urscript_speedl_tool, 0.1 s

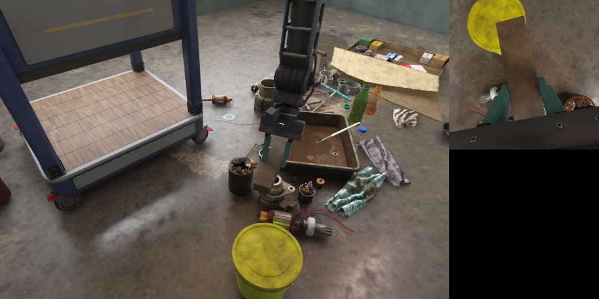R 138 537 567, -18 89 -42, -92 1 40, 43. Camera 809, 0 66 75, 100 0 0

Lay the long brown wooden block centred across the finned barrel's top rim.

speedl(in_tool([-0.202, 0.038, -0.099, 0.30, 0.01, -0.60]), a=5)
rq_move(177)
